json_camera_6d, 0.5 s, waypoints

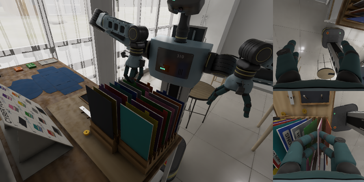R -18 -48 701, -12 87 48, 66 -29 69, 0, tips 19 -7 131, 19 7 131, -19 7 131, -19 -7 131. L 366 58 570, -5 83 55, -85 -32 42, 112, tips 19 66 131, 19 -66 131, -19 -66 131, -19 66 131. Base. Camera 576, 5 -84 -55
{"right": {"position": [-0.018, -0.048, 0.701], "rotation": [-0.743, -0.394, 0.540, 0.658, -0.291, 0.694], "gripper": 0.000, "thumb": [0.019, -0.007, 0.131], "index": [0.019, 0.007, 0.131], "middle": [-0.019, 0.007, 0.131], "ring": [-0.019, -0.007, 0.131]}, "left": {"position": [0.366, 0.058, 0.570], "rotation": [-0.528, 0.445, -0.723, -0.848, -0.324, 0.420], "gripper": 0.112, "thumb": [0.019, 0.066, 0.131], "index": [0.019, -0.066, 0.131], "middle": [-0.019, -0.066, 0.131], "ring": [-0.019, 0.066, 0.131]}, "base": [0.000, 0.000, 0.000]}

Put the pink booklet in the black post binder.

{"right": {"position": [-0.031, -0.100, 0.685], "rotation": [-0.745, -0.359, 0.563, 0.666, -0.339, 0.665], "gripper": 0.000, "thumb": [0.019, 0.017, 0.116], "index": [0.019, -0.027, 0.106], "middle": [-0.019, -0.027, 0.106], "ring": [-0.019, 0.027, 0.106]}, "left": {"position": [0.367, 0.059, 0.570], "rotation": [-0.528, 0.444, -0.724, -0.848, -0.324, 0.420], "gripper": 0.112, "thumb": [0.019, 0.066, 0.131], "index": [0.019, -0.066, 0.131], "middle": [-0.019, -0.066, 0.131], "ring": [-0.019, 0.066, 0.131]}, "base": [0.000, 0.000, 0.000]}
